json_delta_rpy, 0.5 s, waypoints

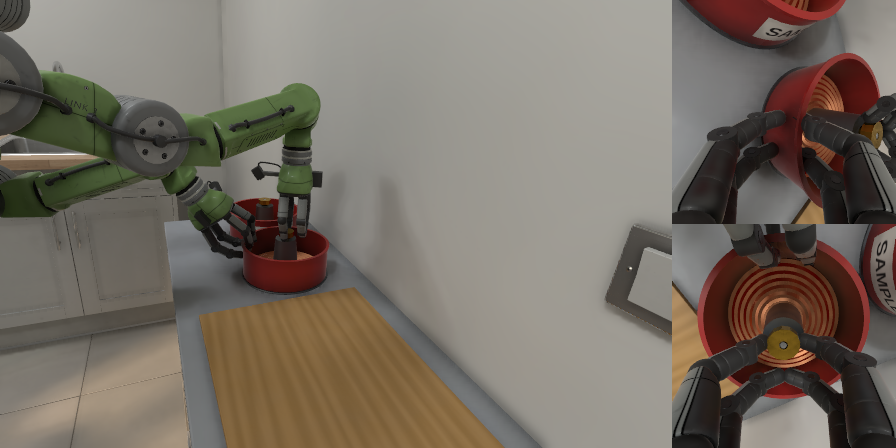R 577 131 980, 0 0 -100, 37 93 0, 25, tips 18 -21 147, 18 20 147, -18 6 142, -18 -6 142. L 479 179 933, 62 2 -78, 73 -37 57, 4, tips 18 14 146, 18 -6 145, -18 -12 145, -18 6 146. Base. Camera 398 -603 1293, 32 88 -36, 94 -32 7

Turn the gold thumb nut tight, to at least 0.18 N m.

{"right": {"position": {"x": -12.3, "y": -10.6, "z": 0.2}, "rotation": {"roll": 0.0, "pitch": 0.0, "yaw": -54.7}, "grip": 0.09, "thumb": {"thumb_x": -0.1, "thumb_y": 4.3, "thumb_z": -1.0}, "index": {"index_x": 0.0, "index_y": -7.0, "index_z": -2.0}, "middle": {"middle_x": 0.0, "middle_y": 10.5, "middle_z": 3.5}, "ring": {"ring_x": 0.0, "ring_y": -10.5, "ring_z": 3.5}}, "left": {"position": {"x": -0.1, "y": -0.4, "z": 0.6}, "rotation": {"roll": -0.4, "pitch": -0.7, "yaw": 0.0}, "grip": 0.00, "thumb": {"thumb_x": 0.6, "thumb_y": -13.9, "thumb_z": -6.0}, "index": {"index_x": -1.0, "index_y": 20.1, "index_z": -11.0}, "middle": {"middle_x": -1.0, "middle_y": 19.6, "middle_z": -9.5}, "ring": {"ring_x": -1.0, "ring_y": -18.9, "ring_z": -10.9}}, "base": {"forward": 0.0, "left": 0.1, "turn_left": 0.0}}
